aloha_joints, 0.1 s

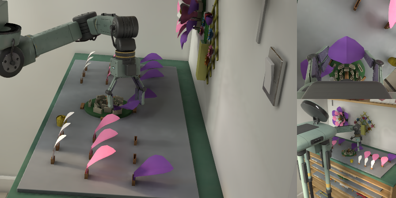R joints -49 99 71 116 -105 -95 -9, 649 -97 85, 6 -10 -99, -87 -49 0, 94. Torso joints 575. Base. Camera 668 -1512 695, 4 92 -39, 100 -1 8
[-0.857, 1.734, 1.248, 2.021, -1.841, -1.664, -0.160, 0.78, 0.575, 0.000, 0.000, 0.000]

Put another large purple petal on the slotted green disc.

[-0.860, 1.729, 1.251, 2.026, -1.835, -1.661, -0.159, 0.78, 0.575, 0.000, 0.000, 0.000]
